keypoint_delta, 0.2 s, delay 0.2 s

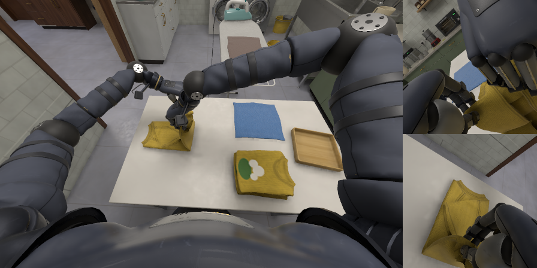R -76 442 315, 20 98 -1, -94 19 29, 1, tips 15 43 123, 20 60 125, 3 59 125, -12 53 122, -27 54 109. L -72 441 432, 32 95 -2, -95 32 5, 2, tips 16 -42 123, 22 -59 126, 3 -58 126, -13 -51 122, -27 -53 109. Base. Head 0 57. Camera 592, 0 84 54, 100 0 0

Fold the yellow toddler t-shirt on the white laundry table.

R489499500498501502506500499t504523489i500483493m501492496r500499500l500500500 L489500500506499500498502501t502476488i498518493m501510496r500500500l500500500 B500500500 E499500
